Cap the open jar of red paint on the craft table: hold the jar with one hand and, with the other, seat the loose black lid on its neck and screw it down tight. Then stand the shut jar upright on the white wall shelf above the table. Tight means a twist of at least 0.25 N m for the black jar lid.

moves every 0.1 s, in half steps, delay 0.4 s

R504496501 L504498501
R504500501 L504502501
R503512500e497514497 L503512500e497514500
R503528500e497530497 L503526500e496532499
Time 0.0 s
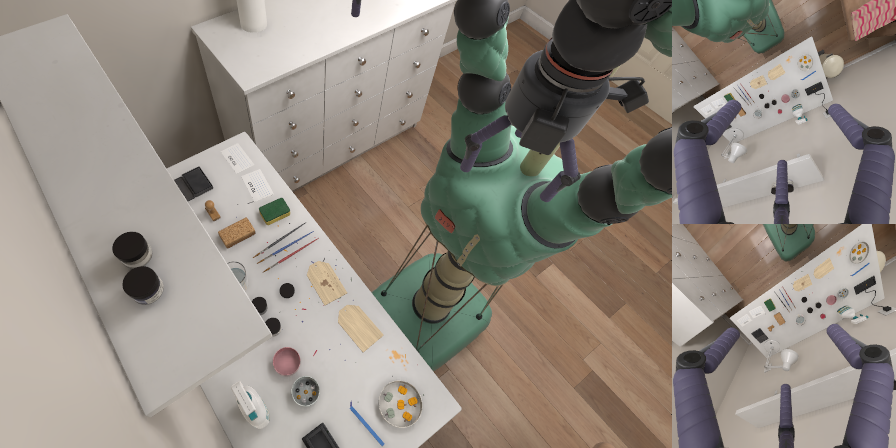C560 R505608419500600500558500418102e568589463 L560608333500600500558500418102e637588345

R503544500e497546497 L503544500e497546500
R503558500e501552501 L503558500e501554499
R504562501e503554503 L504562501e504554499
R506560500e501554501 L506560500e503554500
R506550500e499552499 L506552500e499552499
R504546499e496552496 L504546501e496552499
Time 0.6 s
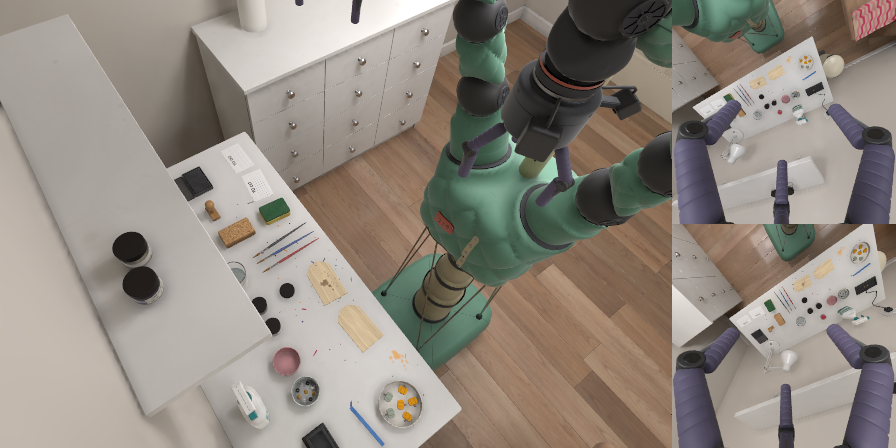C560 R505612419500600500558500418102e568592463 L560612333500600500558500418102e637591345

R503546500e496552496 L503546500e496552499
R503550500e497554497 L503550500e497554500
R504552501e499554499 L503552500e497556500
R504552501e499554499 L504552501e497554500
R504548501e497554497 L504548501e497554500
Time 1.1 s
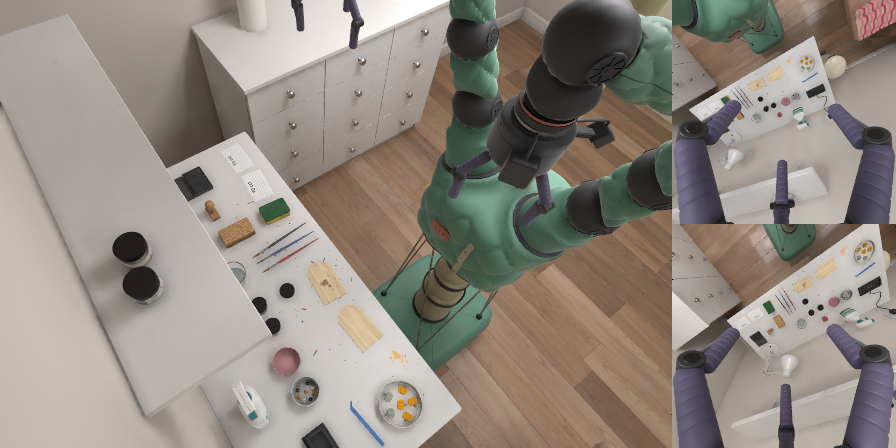C560 R505624419500600500558500418102e569603463 L560624333500600500558500418102e638602345

R503548500e497554497 L504550501e497554500
R503544500e496554496 L503546500e494554500
R503534500e493552493 L503536500e489552500
hold
hold
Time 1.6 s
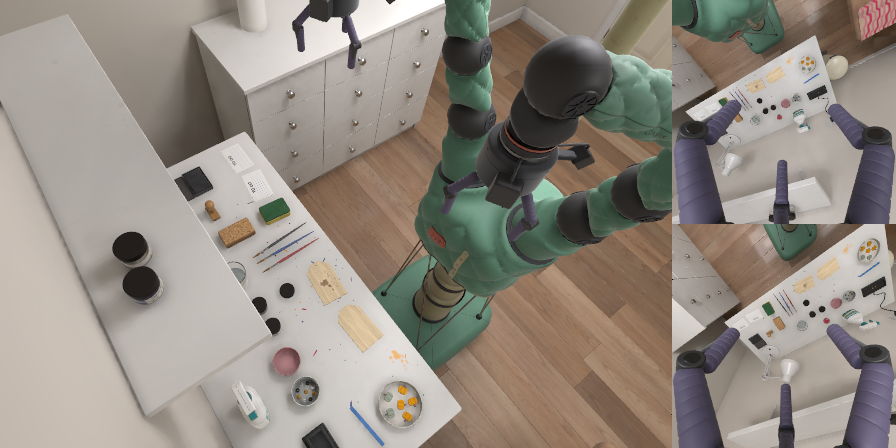C560 R505635419500600500558500418102e569613463 L560634333500600500558500418102e638612345

hold
hold
R504502499 L503500500500500503500
R497516492501492501500 L496500496499500510500
R490536482501482504497 L487502490499500518500
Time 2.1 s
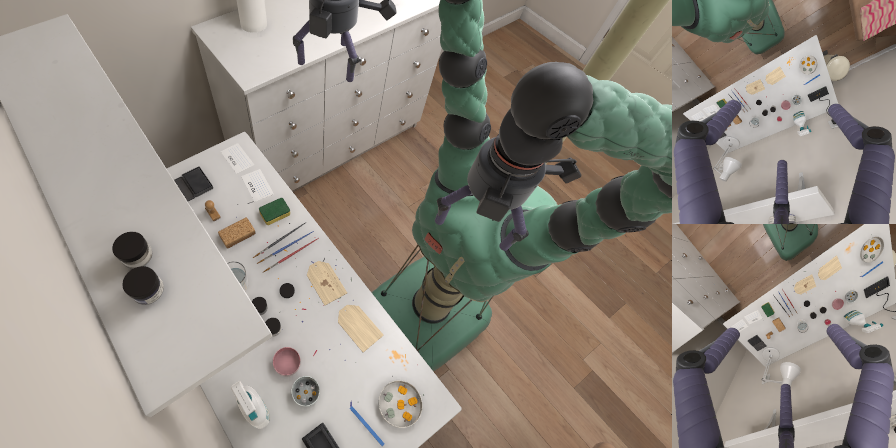C560 R504641419500600500558500418102e568622462 L560641333500600500558500418102e636621345

R482560469502472507500 L474506484498500531500
R475580459503462508500 L466508478497500541500
R471592452503456508500 L458510474495500548500
R469596448502454510496 L457508473494500552500
R469598448502454510500 L456508471495500554500
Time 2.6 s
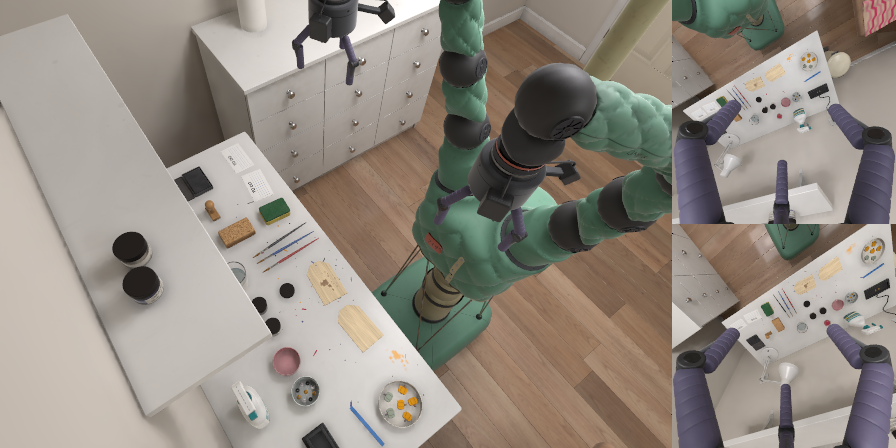C560 R504644418500600500561501420102e568622463 L559641333496600500558502418102e638621345

R469600448502454510500 L457508473494500555500
R468600450503452511500 L457506473494500555500
R468600450503452511497 L457506473494500555500
R466598448503452511500 L457506473495500554500
R466600448502454510500 L457506473494498552500
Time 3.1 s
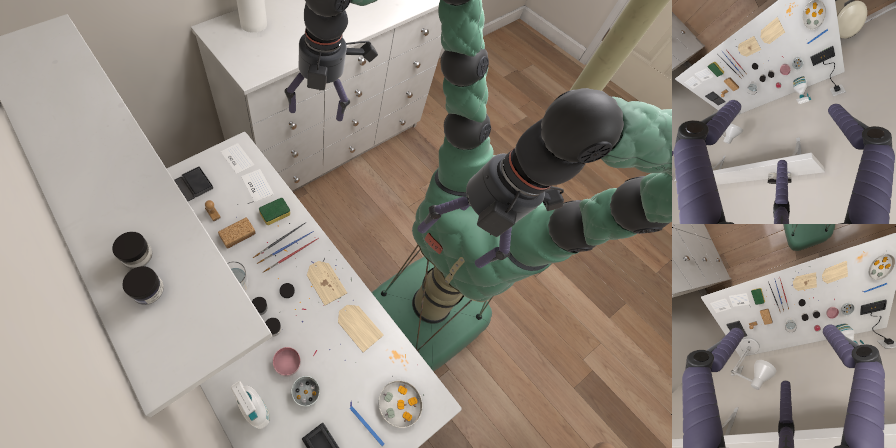C560 R498662409494600501580506441095e567622462 L551644328466594497555517418102e650621344

R468600447502454510500 L458506474494498552500
R466600448502454510496 L457504475493498554500
R466598448502452510500 L459502477493496554500
R466598448503452511500 L460498478491494553500
R468600447503452511500 L463496478490492554500
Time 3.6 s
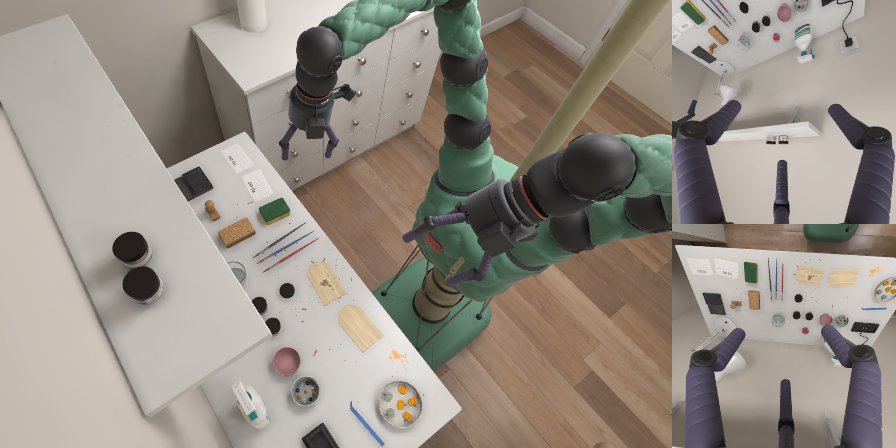C560 R491682399487599501595512470092e563623458 L541646322435576494546532417102e663622345

R466600448502452513496 L461496480488492553500
R466600448500454511500 L463494481488490553500
R466598448502454510500 L463490484487488551500
R468600447502454510500 L464490485488486550500
R468600447502452510497 L467488485487484548500
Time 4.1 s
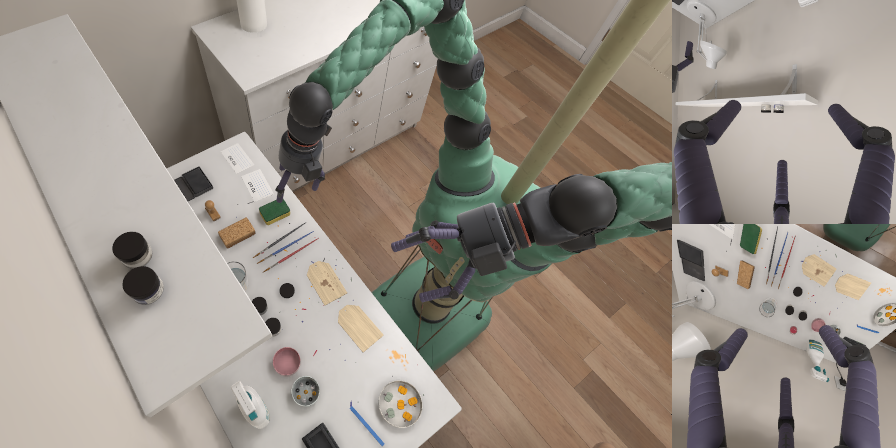C560 R484702388481598498598519502088e556626451 L532647317413548489535542416102e670623346

R466600448502452510500 L470488485487482548500
R466598448503452511500 L473488488487482548500
R466598448503454511500 L476488491487482548500
R466598448503454511497 L479488493487482548500
R465598447502454513500 L481488493487482548500
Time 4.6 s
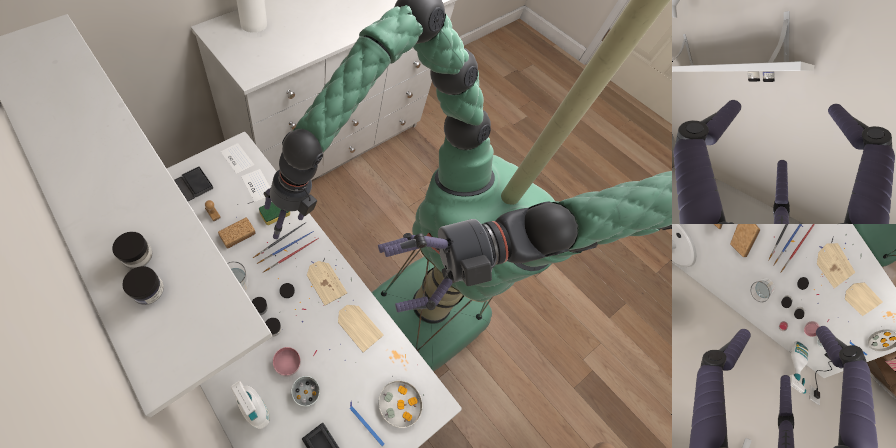C560 R477723377477597492591524533081e546632442 L524646313403514479526546415102e668624346

R465598444502452513500 L486488495485482550500e416520483
R465598444504454513500 L490490496485482550500
R465596444504454513500 L491490497485484550500
R464596443506454514500 L496492499485484550500
R462596444506454514497 L499492499485486550497
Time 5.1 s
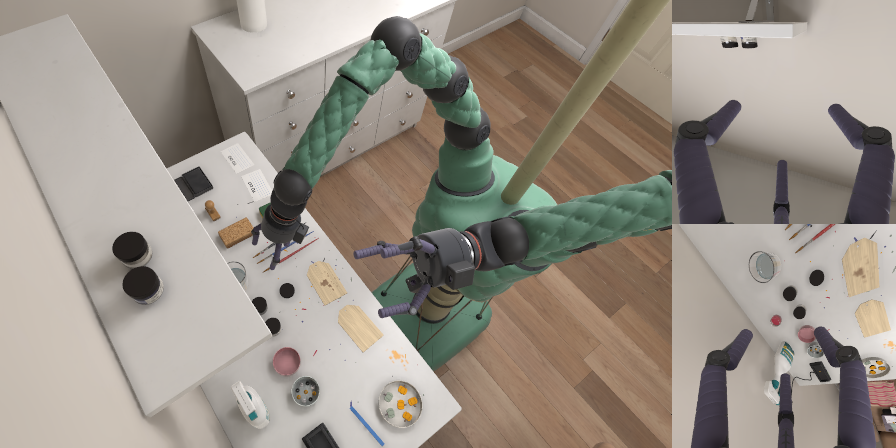C560 R470743367474596486574529561078e536641432 L519644311408481467521545414102e656625343

R462596441507454515500 L504494499483488550500
R462594441506454517500 L507496498481490548494
R461592440507456518500 L510498498480490550500
R461590440507456518500 L511500500478492549490
R459590439507456518500 L514504500475494549500
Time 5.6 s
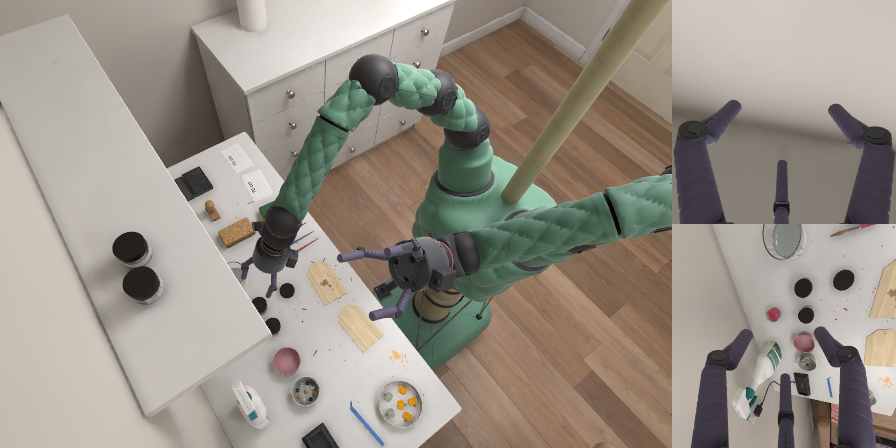C560 R462764355472594481548531582078e526655421 L516643310424449461517543411102e639630340

R459590439509456520500 L517506500474496547495
R459590439509456520500 L518510501473498546500
R461586440509458520500 L520510500473500546496
R468570450507466515500 L517510500475500540500e437566479
R475550462504474513500 L516508498477500536500e457580492
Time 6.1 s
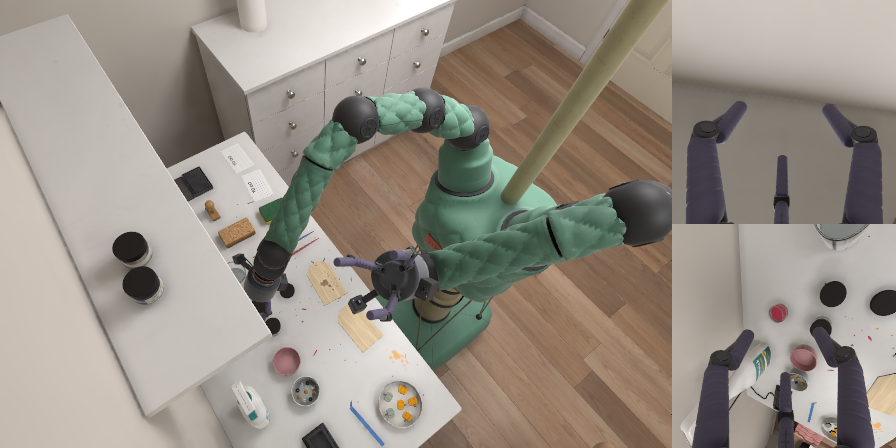C560 R455783343469592477517529594075e519673411 L518643309447422466510535407092e621638335

R484536473504482510500 L517506500478500532495e475592506
R490520485502488507500 L518506501479500530500e479608516
L518506501479500530500e481614520
L516508501479500530497e478614520
L516506501481500529500e475606517
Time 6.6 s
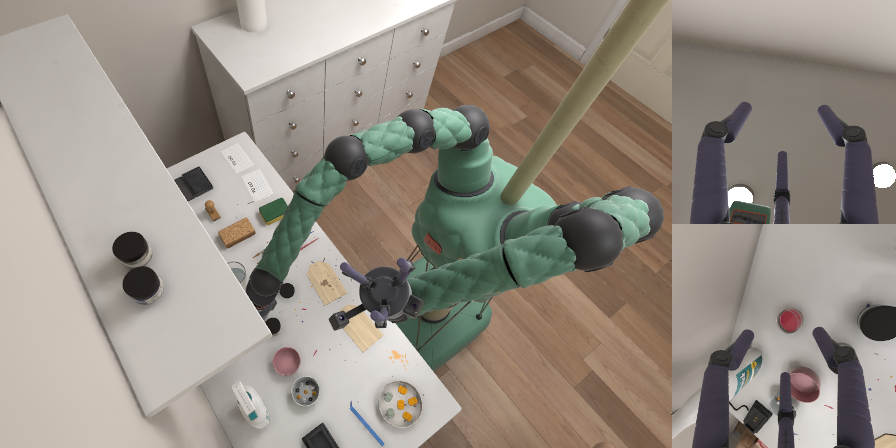C560 R447799332466590473488524596075e516692401 L520645308473406481502519402083e608651331

L516504501482500524500e473594513
L513502501e482562507
Le489534503
hold
hold
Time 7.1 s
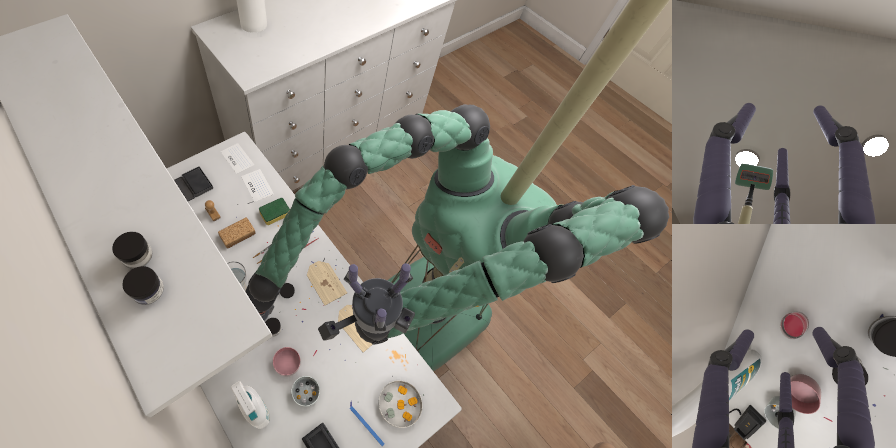C560 R446803330464589472483523596075e515696400 L523647308493400495500505400075e604671335

hold
hold
hold
hold
R504494501 L506492503
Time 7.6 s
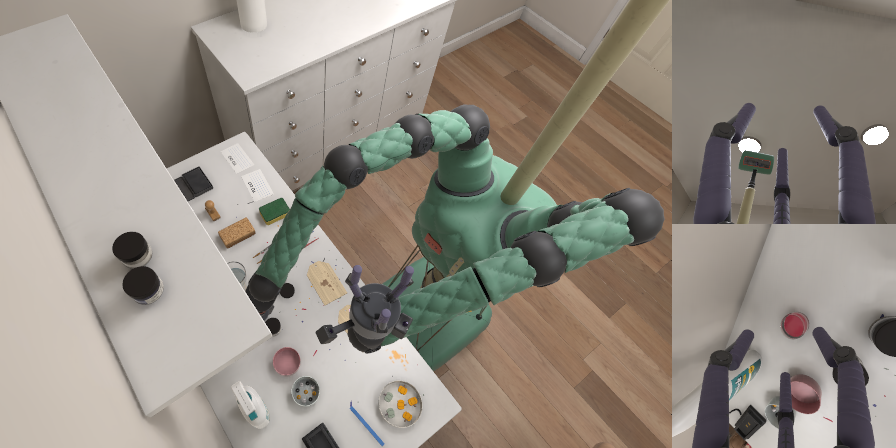C560 R446802330464589472483523596075e515696400 L524648308500400500500500400075e603679336

R504492501
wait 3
R497516500
R491536497
R486562495
R481578493
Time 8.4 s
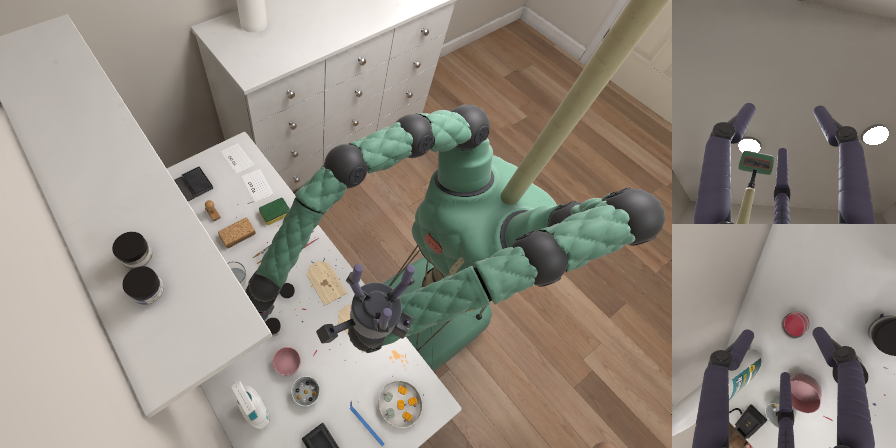C560 R446802330464589472483523596075e515696400 L524647308500400500500500400075e603678336

R484582493
R487576493
R490558493
R494540494
R499522499
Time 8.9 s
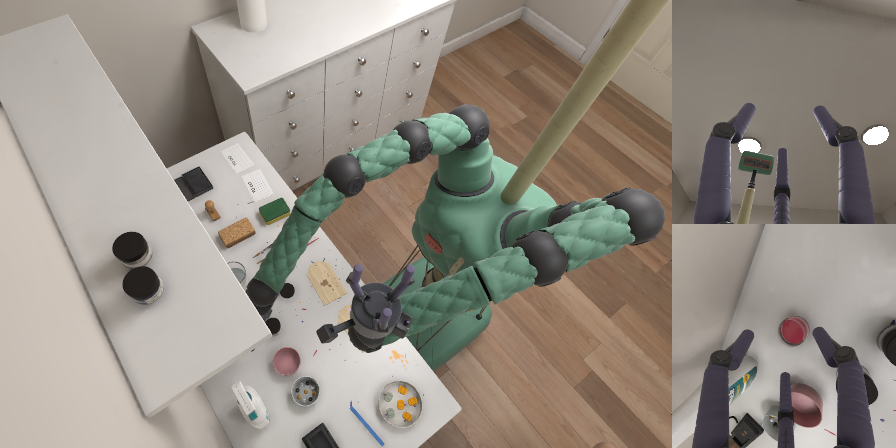C560 R443810329465589472483523596075e515705398 L524647308500400500500500400075e603678336

hold
R501500501
R501496501499500501460
R503496503500500500460
R503496503500500500460
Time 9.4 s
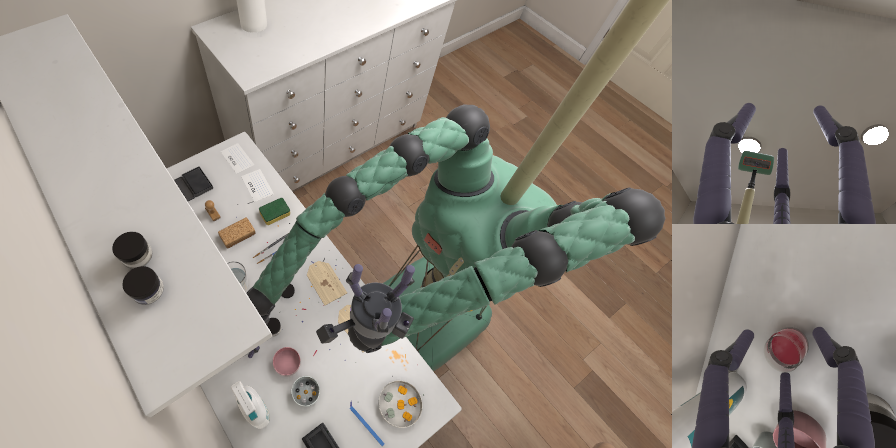C560 R441822328465589472483523596075e517720395 L524647308500400500500500400075e603678336

hold
R504496501500500500460
R504494501500500500460
R504494501500500500490
R503494503499500501490
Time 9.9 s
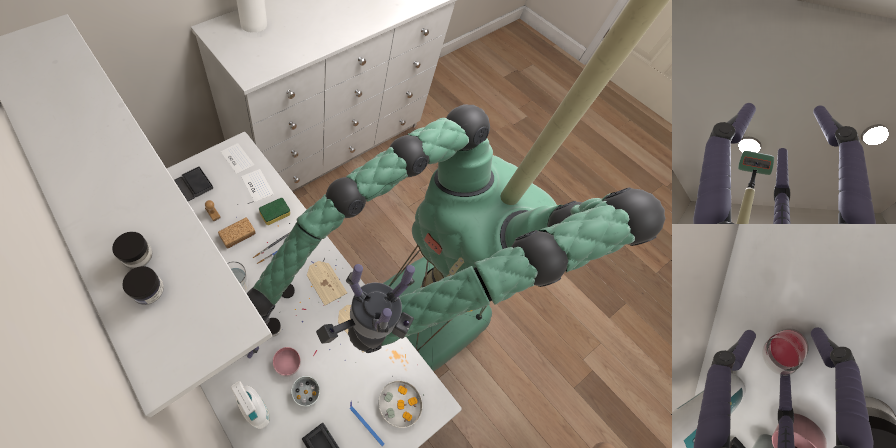C560 R441823328464589472483523596065e517721395 L524647308500400500500500400075e603678336

R503496503499500501490
R503496503
hold
hold
hold
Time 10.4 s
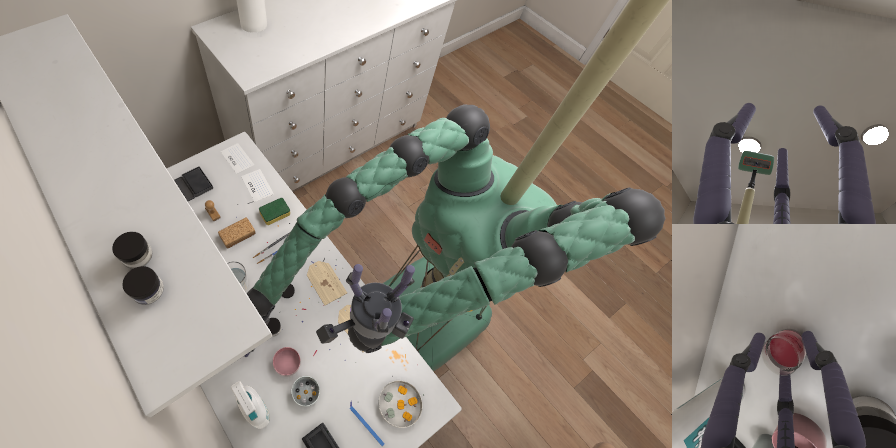C560 R441823327465589472483523596050e517721395 L524647308500400500500500400075e603678336

hold
R503470503
R503440503
R501398501
R506372503
R509356505
R513348510501500499500
R522348518
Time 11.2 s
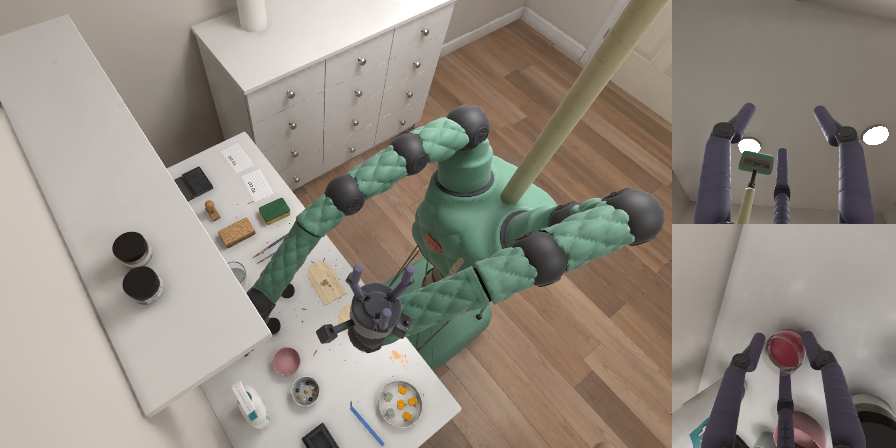C560 R441820328464589472482523596050e516717396 L524647308500400500500500400075e603678336

R527350526
R535352533501502499500
R539354540
R543356542
R545356543
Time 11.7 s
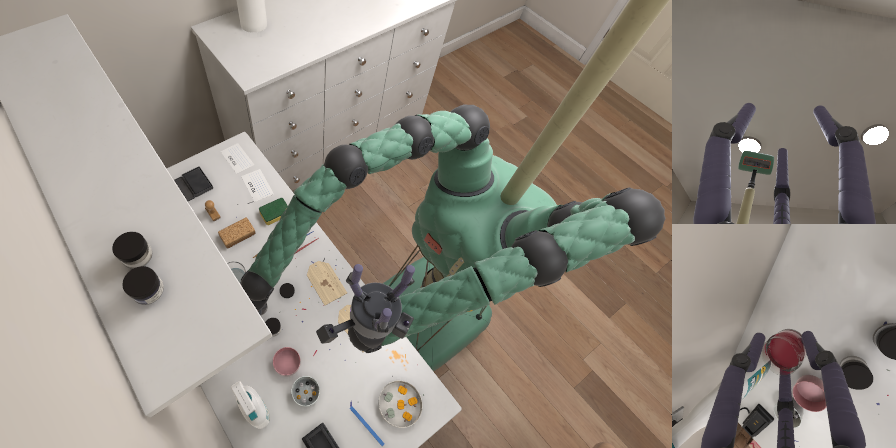C560 R442793329464589472482523596050e516692400 L524647308500400500500500400075e603678336

R545356543
R545356543
R543356542
R542358543501502499500
R543358542
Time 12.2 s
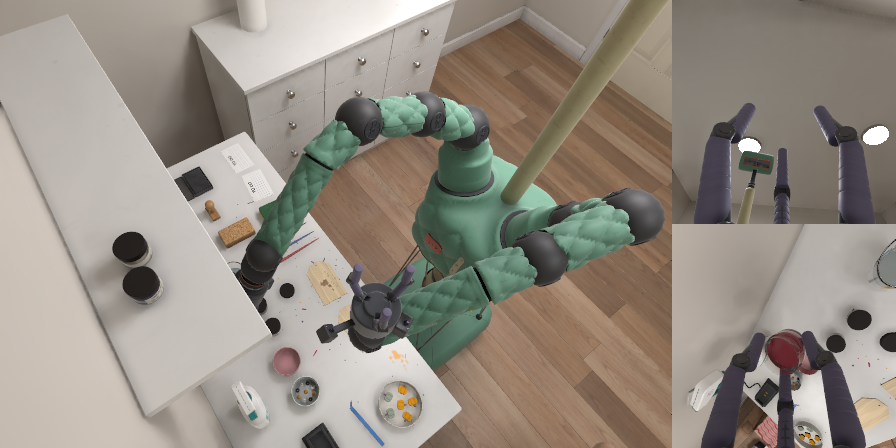C560 R449765336463589472483523596050e522666410 L524647308500400500500500400075e603678336

R543356542 L501498504
R543356542 L493506519500498500500
R543356542 L482516539e479526516
R543356544 L467532566500496500500e465540528
R542356543501502499500 L454542586500496500500e457554539
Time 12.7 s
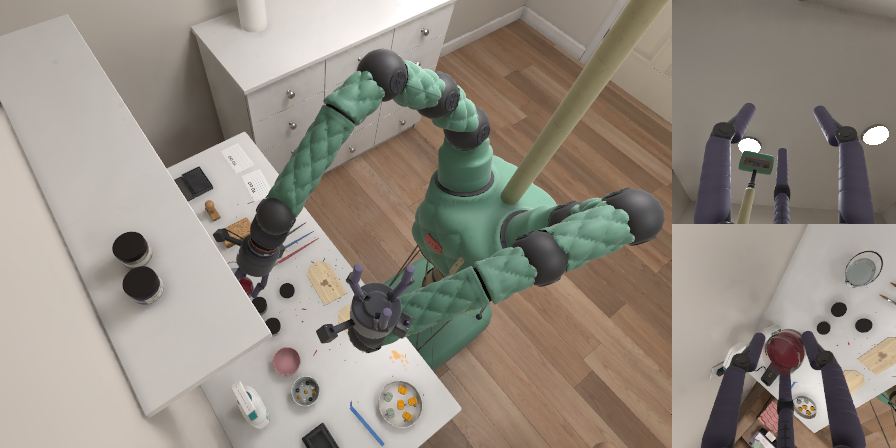C560 R457737344463589473484523596050e532647422 L524647308500400500500500400075e603678336

R542356543 L447550599500494500500e451558545
R543356542 L444552604e449560548
R543354542 L444554604500494500500e446560548
R543354542 L444552604500494500500e443558548
R545354540500500497500 L444552604500494500500e444558549
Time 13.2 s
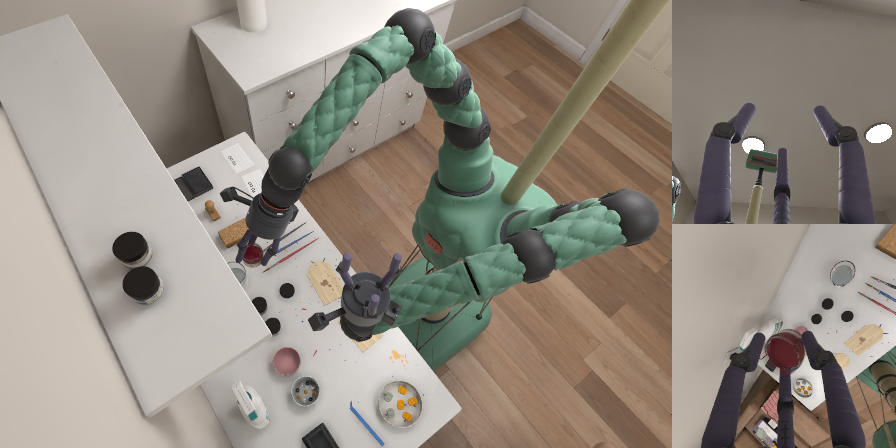C560 R465709352463589473485523596050e544634433 L519651317500400500501500400075e599683340

R546356542 L444550604500494500500e443558551
R553360540 L443548606
R562372540501502499500 L440544606500496500500
R571410530 L437534609e436540552
R574452521 L437524606499496499500e434526548
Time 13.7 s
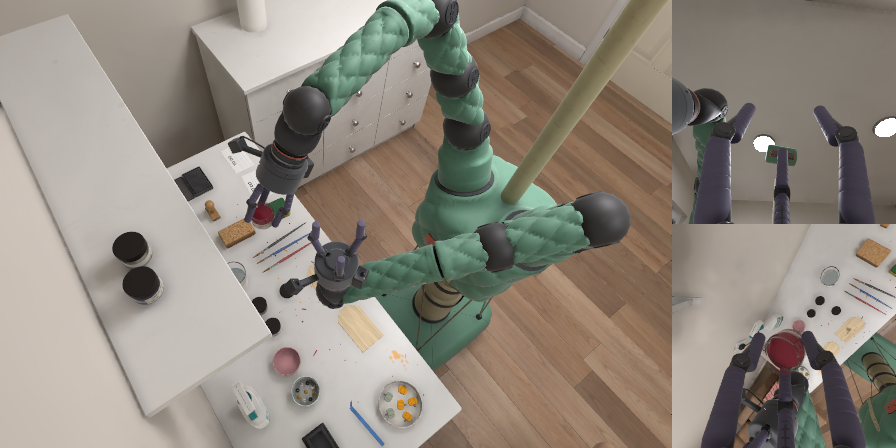C560 R472681361463589474486523596050e554626442 L507662337501400500505500400075e589694349

R558484509 L444514593e440518542
R535494504 L453506574e448510534
L470502546e466504520
L486498523
L499496507501500499500
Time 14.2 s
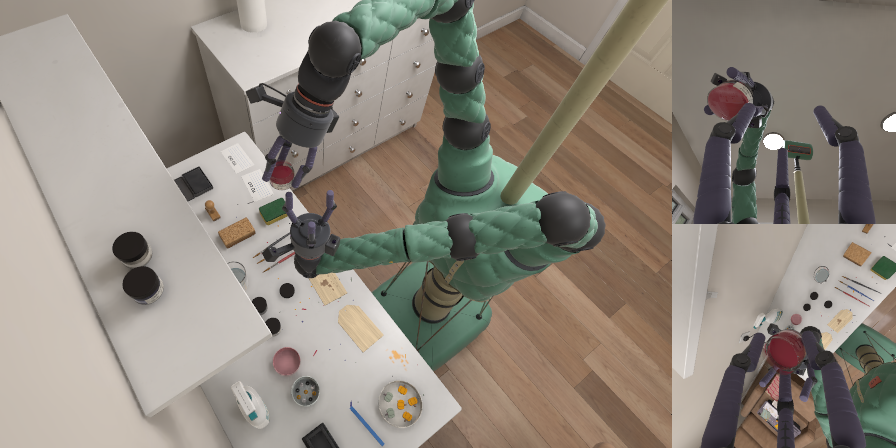C560 R484660368464589474487522597050e562623449 L494671358501400500508500400075e577703360

hold
hold
hold
hold
R504498499
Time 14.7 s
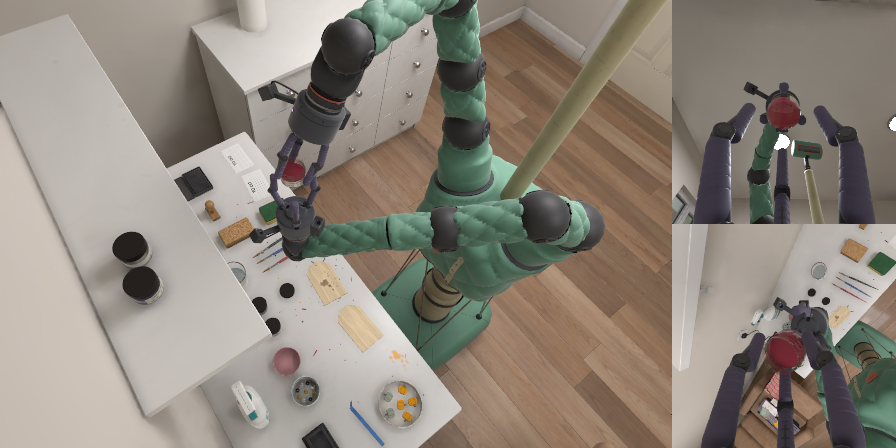C560 R487660369464590474487522597050e564622451 L487673368500400500509500400075e570704364

R506498497 L504496496
hold
R506496497
hold
hold
hold
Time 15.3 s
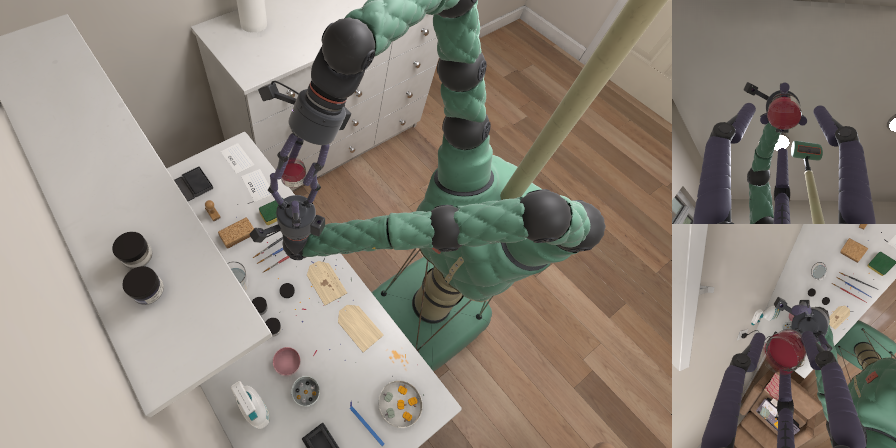C560 R488660369464590474487522597050e564622451 L487672368500400500509500400075e570703365

R504504499
R504514499
R504528499
R503536500
R504538501
R503530500
R504518501
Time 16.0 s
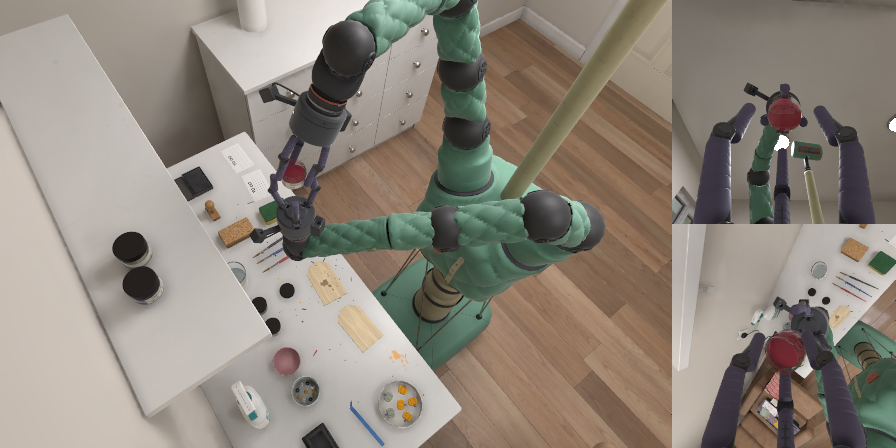C560 R488661368464590474487522597050e564622451 L487672368500400500509500400075e570703364

R504508499
hold
R504498499 L506496500500500500460
L506496500500500500460
L504496499500500500460
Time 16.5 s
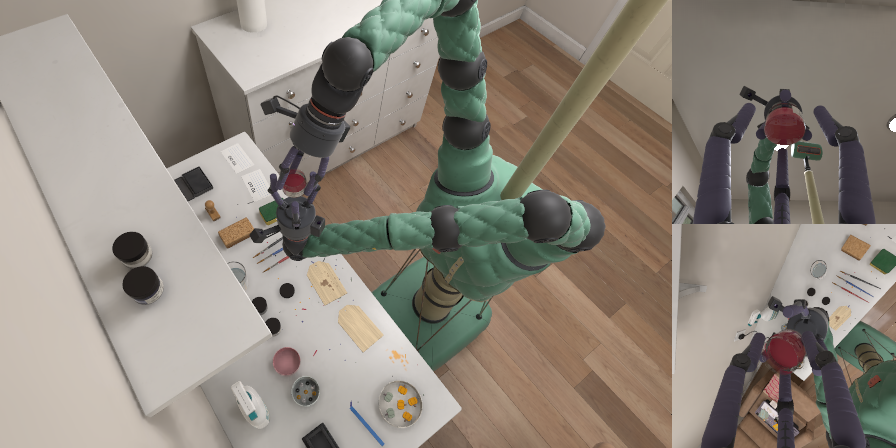C560 R488668368464590474487522597050e564622452 L487672368500400500509500400075e570703364

hold
hold
L504498499500500500460
L506496500500500500460
L506496500500500500490
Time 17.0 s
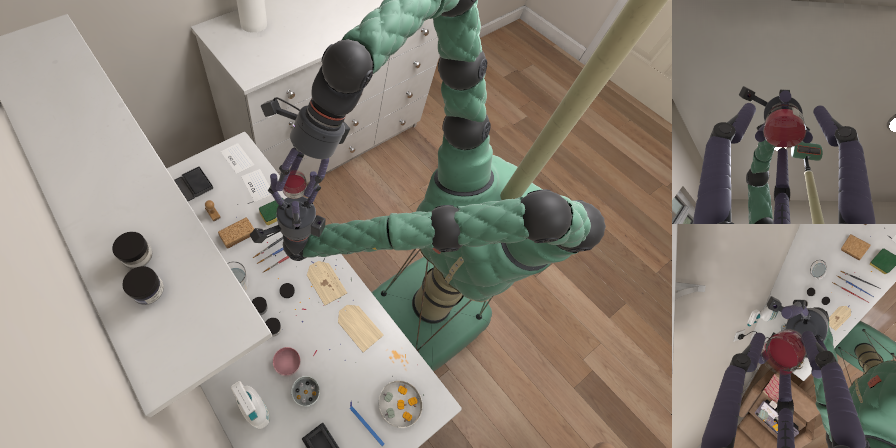C560 R488668368464590474487522597050e564622452 L487672368500400500509500400071e570703364

L506496500500500500490
L506496500499500501490
hold
hold
hold
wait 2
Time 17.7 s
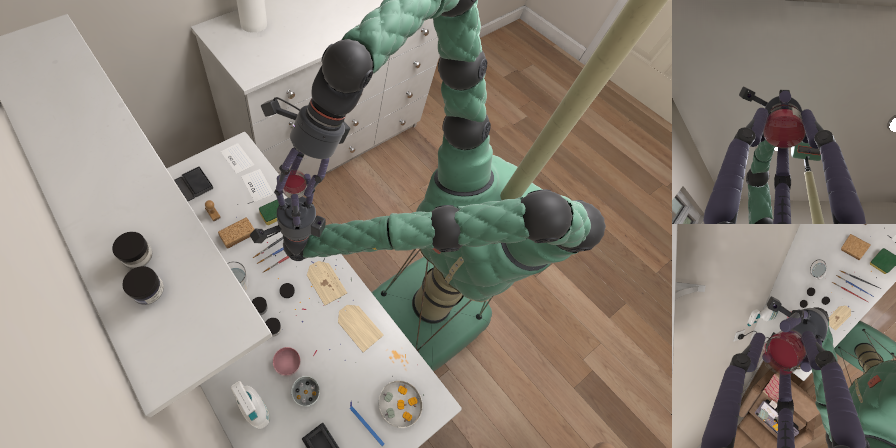C560 R488668368464590474487522597050e564622452 L487672368500400500509500400045e570703364

hold
hold
hold
hold
R504496499500500500520
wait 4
L506496500
hold
hold
R504484501
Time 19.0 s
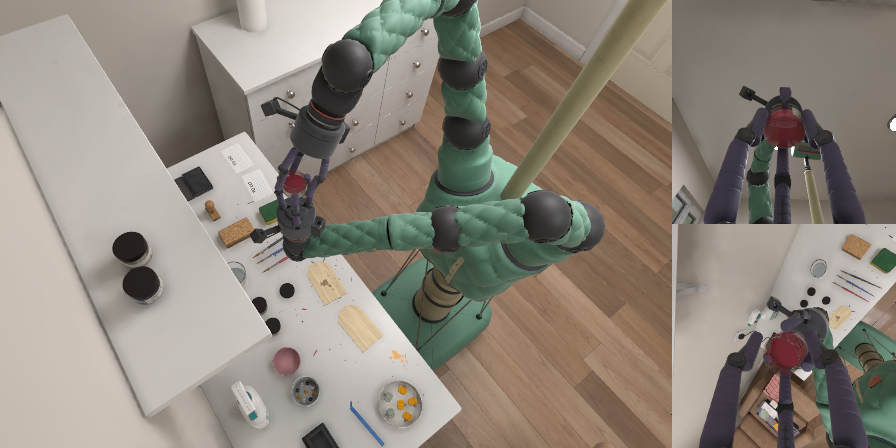C560 R488668368464590474487523597063e564622452 L488672368500400501509499400045e570703364

R503460500
R496436510
R484422529501498499500
R464432557506498497500 L510496493500504500500
R445454586507496496500 L517496483500512500500e510508493
R433488602508494494500 L528494466500522500500e521506484
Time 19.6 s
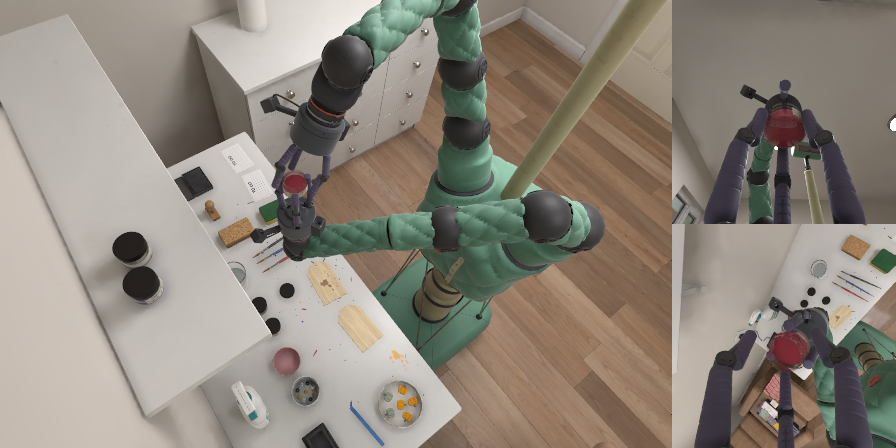C560 R488665368464590474487522597070e564622452 L488672368500400501509499400045e570703364

R430518605508494491500 L539494448500532500500e531508477
R442554586508494491500 L547490437501540501500e540500472
R464590554508494491500 L550484431501544501500e538496470
R483618523510494493500 L548478430501546501500e536488468
R499632501510494493500 L547472431501546501500e532480467
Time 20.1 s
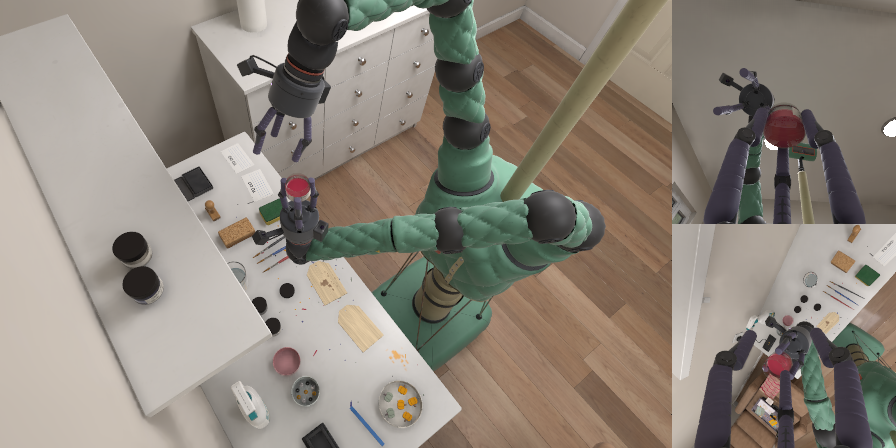C560 R478656382467592476485520597070e561623452 L490672365500400501502499400045e572703363

R504638490510496493500 L543466433500546500500e530474465
R507640487507496493500 L541462434499546501500e530472465
R508640486507496493500 L538458434499546501500e528470466
R508640486507494493500 L538456434499546501500e526466464
R510640484507494493500 L538454434501546501500
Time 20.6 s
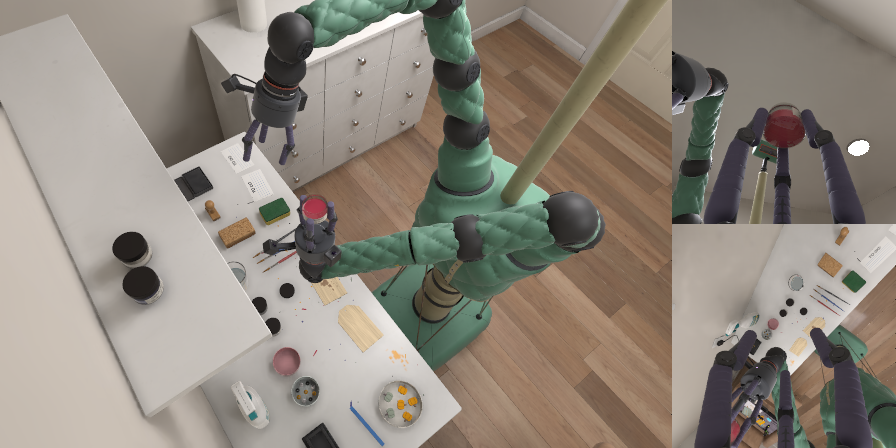C560 R471676390474595481482515597070e558625454 L499669352500400500472500404045e581701357

R508640483507494493500 L538454434501546501500
R508640483507494493500 L538454434501546501500
R508640483507494493500 L537452436500546500500
R508640483507494493500 L534456439500544500500
R510640484507494493500 L530462449500536500500
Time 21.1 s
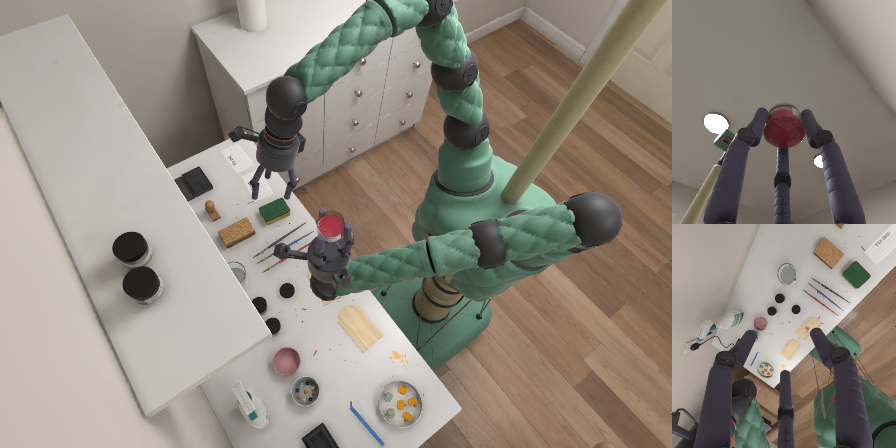C560 R472705387480597485479511597070e552628451 L505661339500400500443500418045e587694350

R510640484507494493500 L523472461501526501500
R510640484507496493500 L515482478
R508638483506496494500
R508640483506494494500
R508638483506494494500 L506496500500502500500
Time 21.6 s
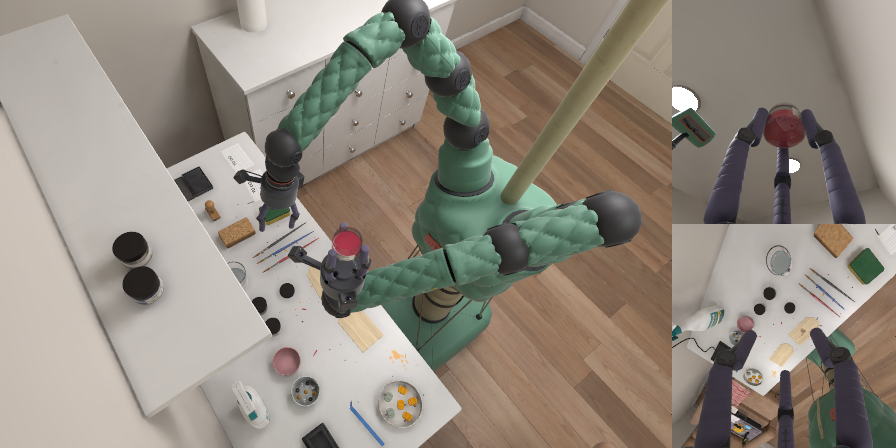C560 R473734384486598489475507597070e542635444 L511654327500400500421500438045e593687345

R508640483507494493500
R508638480507494493500
R508640480507494493500
R508638480507494493500
R508640480507494493500
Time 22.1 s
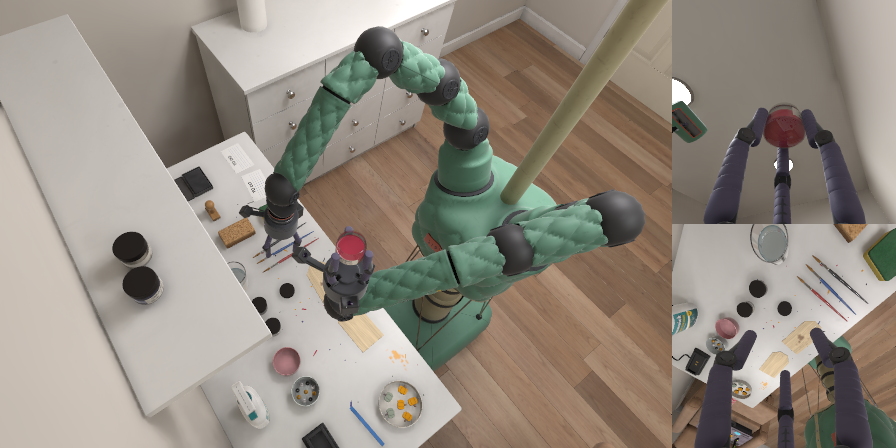C560 R474763380492599493472504596070e530647435 L512652325500400499419500442045e594686344

R508628480506496494500 L503496500499500501500
R508608483504496496500
R507576487
R504542493501498499500 L506496500
hold
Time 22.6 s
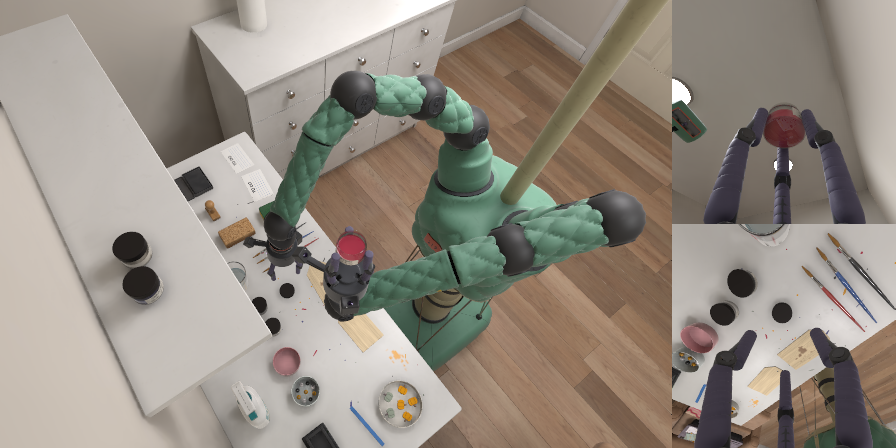C560 R475791376498600498468501595070e518665424 L513652325500400499418500442045e594686344

hold
R503498500
hold
hold
hold
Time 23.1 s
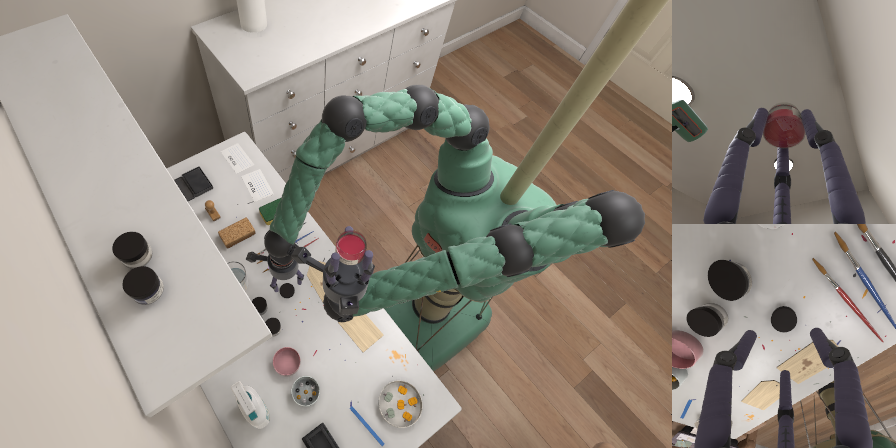C560 R475804374500600500467500594070e514678419 L512652325500400500418500442045e594686344

R503516500
R500538500
R500566500
R497582500
R500586500
R500580500
R503560500
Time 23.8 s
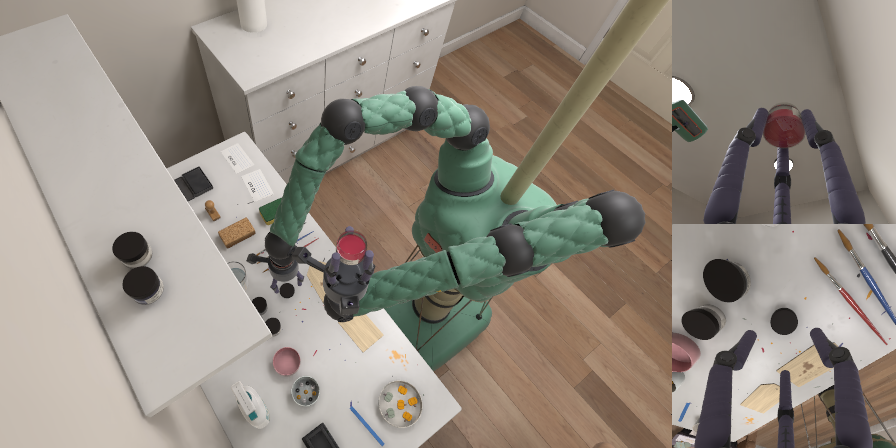C560 R475808374500600500467500594070e513680418 L513652325500400500418500442045e594686343

R503540500
R501520501
R501508501
hold
R503498500499500501460
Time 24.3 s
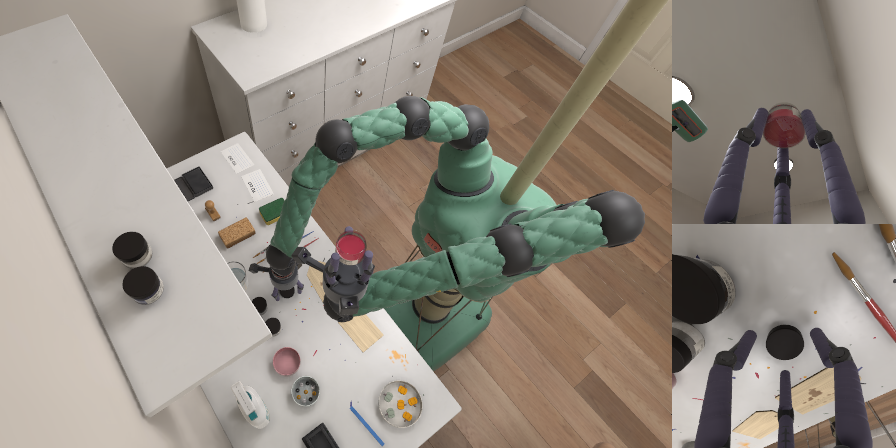C560 R475824374501600500467500594070e510693416 L512652325500400500418500442045e594686344

R503496500500500500460
R503496500500500500460
hold
hold
hold
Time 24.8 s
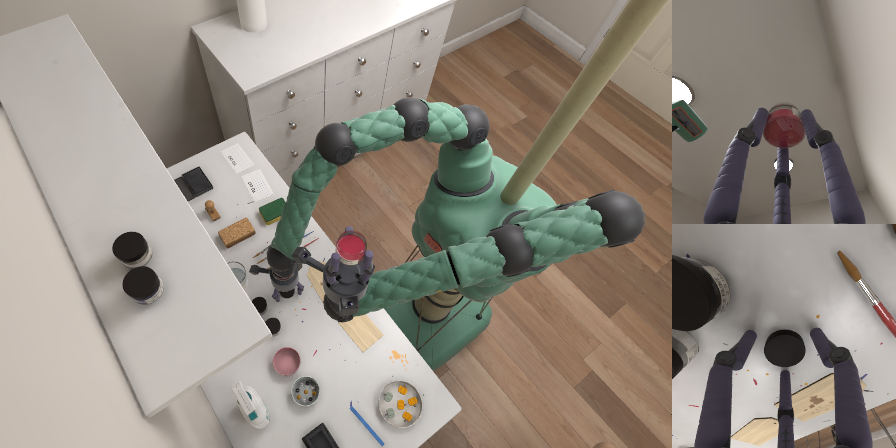C560 R475826374500600500467500594070e510696416 L512652325500400500418500442045e594686343

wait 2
R503496500500500500460
R503496500500500500460
R503496500500500500490
R501496501500500500490
R501496501500500500490
